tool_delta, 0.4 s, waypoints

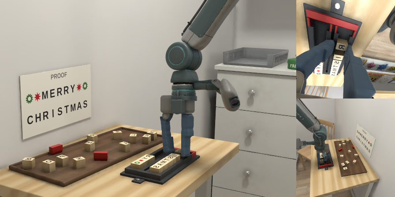R 97 361 1090, 0 97 -24, 87 -12 -48, 30. Camera 394, 0 20 98, 100 -1 0

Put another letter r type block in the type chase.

R490499474500500500500
